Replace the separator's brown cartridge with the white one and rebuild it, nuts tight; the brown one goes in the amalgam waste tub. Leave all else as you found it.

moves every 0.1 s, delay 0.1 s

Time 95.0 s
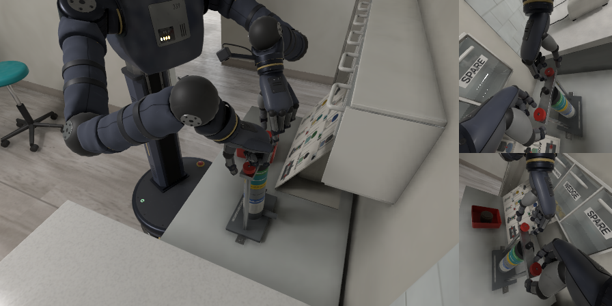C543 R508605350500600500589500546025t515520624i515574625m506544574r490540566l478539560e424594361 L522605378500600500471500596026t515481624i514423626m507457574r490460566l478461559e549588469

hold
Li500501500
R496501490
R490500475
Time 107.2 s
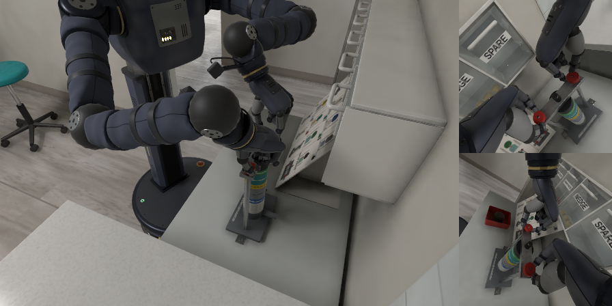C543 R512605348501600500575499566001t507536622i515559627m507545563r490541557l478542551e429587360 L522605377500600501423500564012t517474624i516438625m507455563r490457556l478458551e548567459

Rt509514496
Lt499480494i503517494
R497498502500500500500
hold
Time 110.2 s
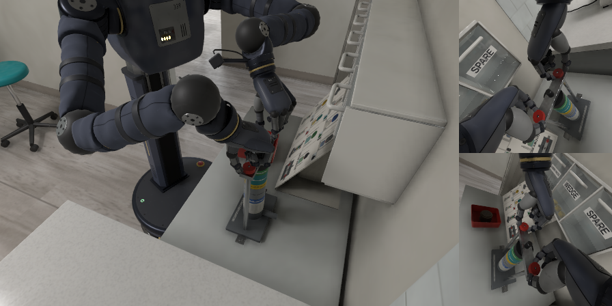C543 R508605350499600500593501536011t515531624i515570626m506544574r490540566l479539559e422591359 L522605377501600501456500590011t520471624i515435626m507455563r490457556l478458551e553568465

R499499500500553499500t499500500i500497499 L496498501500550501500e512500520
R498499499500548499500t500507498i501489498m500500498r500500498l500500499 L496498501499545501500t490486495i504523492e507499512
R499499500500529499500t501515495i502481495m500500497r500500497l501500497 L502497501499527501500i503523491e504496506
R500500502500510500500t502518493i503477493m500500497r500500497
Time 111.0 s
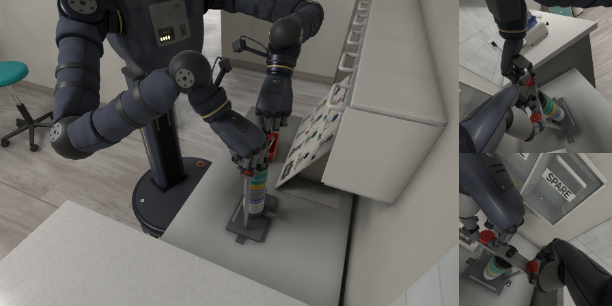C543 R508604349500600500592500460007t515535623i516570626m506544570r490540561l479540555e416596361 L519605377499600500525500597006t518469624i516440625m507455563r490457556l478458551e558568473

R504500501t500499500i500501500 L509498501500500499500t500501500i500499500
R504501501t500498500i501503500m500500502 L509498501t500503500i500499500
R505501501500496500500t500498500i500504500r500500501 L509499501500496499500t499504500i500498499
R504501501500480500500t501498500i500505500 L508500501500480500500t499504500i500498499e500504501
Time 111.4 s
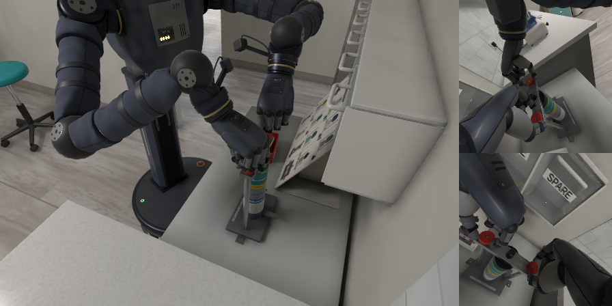C543 R509604349500600500592500461012t514531624i516572626m506544571r490540563l479539556e417596361 L520604377500600500525500597011t519472624i516435626m507455563r490457556l478458551e558567473

R502501500500464500500i500501500 L506501501500463500500t497506500i499495499m500501505r500502504l501501504
R501500499500454500500i500499500 L502501501500454500500i499495499m500501506r500501503l500501503
R500500499500449500500t500502499 L501500500500449499500i499496499m500500506r500502507l501502506
R500500499501447500500 L500500499500446500500i500498500m499500506r500500504l500501503
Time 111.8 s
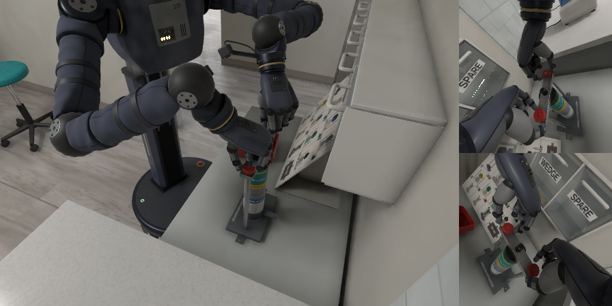C543 R510605350499600499599501517017t517527624i516573626m506544571r490540563l479539557e418593360 L522604378500600500469500595020t516477624i515429625m507456568r490458559l478460554e557568471

R501500500501446500500t499503499 L500500499500446500500m499500505r500500504e473495463
R501499500501460500500t498502499 L500500500501460499500t499500500i500501501m500501504r500500502l500500502
R500499502501482500500t498503499 L500499501501482499500m500500502r500500502
R498499504500495500500t499503499i503495500
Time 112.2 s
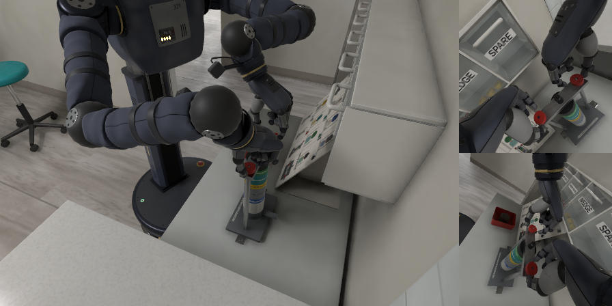C543 R511605348500600500568500573017t515528623i513576626m506544571r490540563l479539557e430585359 L522605377500600500417500555021t515478624i515427625m506457573r490459564l478461557e548567458

Rt499503499 Lm500500501r500500502l501500502
Ri503495499 Lr500501501
Ri503494499 Lr500501501
Ri504494499
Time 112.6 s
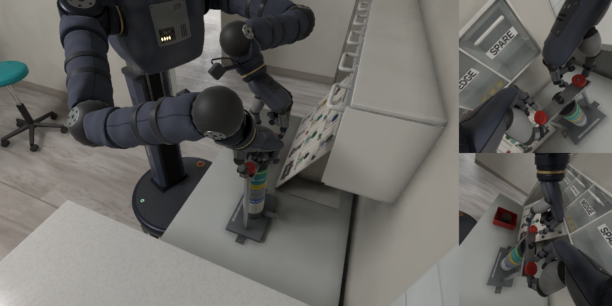C543 R511605349501600499567500574017t514528623i514576626m506544571r490540563l479539557e430585359 L522605377500600500416500554021t515478624i515428625m506457574r490459566l479461559e547567457

Ri504493500 L497498502
Rt500504500i504492500
L498498502
Ri505491499
hold
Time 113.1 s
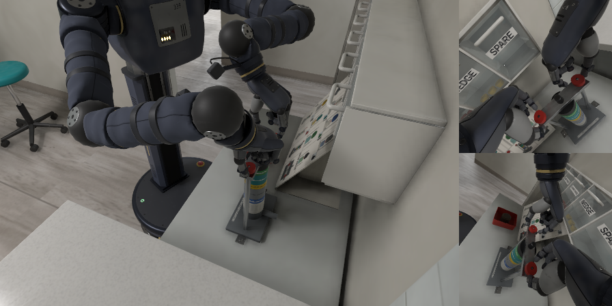C543 R511605349501600499567500574016t514528624i514575626m506544571r490540563l479539557e430585359 L522604377500600500416500555021t515478624i515428625m506457574r490460566l479461560e547566457

Rt501505499i505490499 Li500501500
R496497504i505489499 L498499501
R496495504i505489498 L497500501
hold
Ri502492498
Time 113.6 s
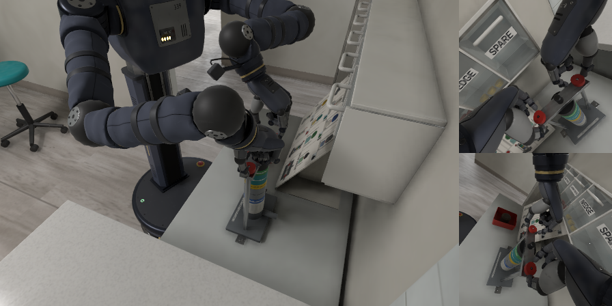C543 R511604349500600499567500574013t514528624i518568625m506544571r490540563l479539557e431585359 L522605377500600500416500555020t515478624i515429625m506457574r490460566l479461560e547567457

R498500503t502506499i499502501
R500503501500500501500t502503499i497501500m500500503r500500503l500500503 Lt500497500i500504500
Rt503509498i498494499m500500501r500501501l500501501 Lt500496500i500505500
Rt503515496i500486496m500500497r500501498l500501499 Li500505500
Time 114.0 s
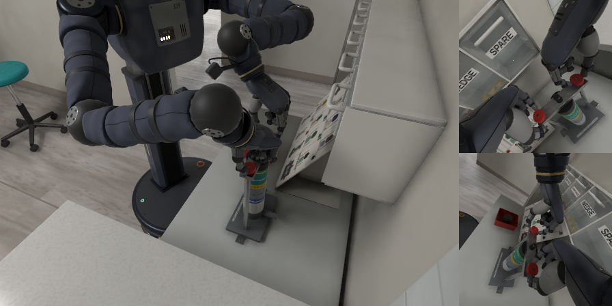C543 R510604349500600499567501575012t514529624i517568625m506544573r490540565l479538558e430585359 L521604377500600500416500555018t515477624i515430626m506457574r490460566l479461560e547567457

Rt503518495i501484495m500500497r500500497 Lt500497500
R500501501500505500500t503519494i502484495m500500497r500500497l501501498 L500500501500504500500t500497501i500501500
R500501501500524500500t503520494m500500497r500500497l501501498 L500500500500523500500t500497500
R500501501500544500500l501501498 L499500501500544500500t500496500
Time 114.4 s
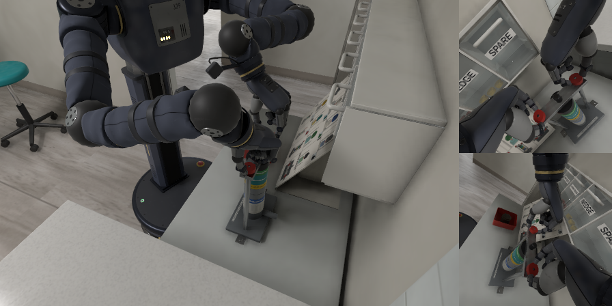C543 R510604349500600499572501569010t514530624i517565625m506544569r490540562l479540556e430585359 L521605377500600500421500561014t515473625i515431626m506457574r490460566l479461560e547567458

R500500501500552500500t503519494m500500497r500500497l500500498 L500499502500553500500t500495500e526500535
R501500501500553499500m500500497l500500498e477517503 L501499501500553501500
R501501501500551499500m500500497r499501497l500500498 L501499500500550501500t499501500i500503499e514500523
R501500501500547499500 L500499500499547501500t500494498i502512498m500500499r500500499l500500499e508497513
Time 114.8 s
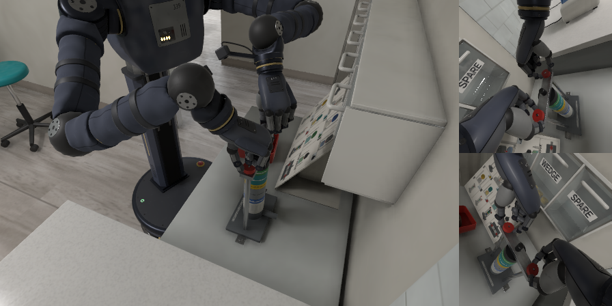C543 R509604349499600500600501500010t512530624i517566625m506544565r491540559l479540553e418592359 L521605378500600501486499599012t516470625i515430626m506457574r490460566l479461560e556567470

R501500501499534499500m500501498l500501498 L501499500498534501500t501486495i503518495m500500497r500500497l500500497
R501500500499515499500 L501499500499515501500t502480493i504522493
R501500500500504500500r500501499l500501499 Li503521493m500500497r500500497
R501500500 L500499500t499482494m500500497r500500497l501499498
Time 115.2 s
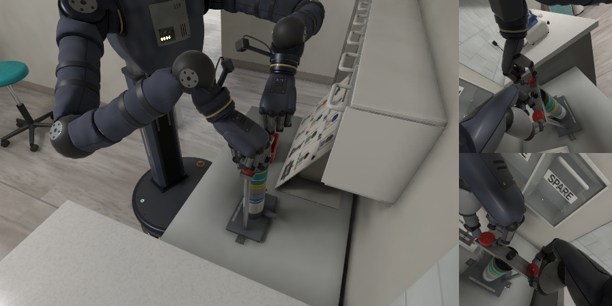C543 R509604349500600499592500461010t512530624i517565625m506545563r490541557l478541551e417595360 L521604378500600500525500597009t517468624i516433626m506457572r490460563l479461557e558567474

Ri501485496 Ll501500498
Rt502509498i500493498 Lt500491498i502510498m500500499r500500499l500500499
R501499500t500499500i501500500 L500498500t501500500i501500500m500500502r500500502l500501501
R501499500500488500500t500498500i501502500 L500498501500488500500t500502500i501498500r500500502e499503499
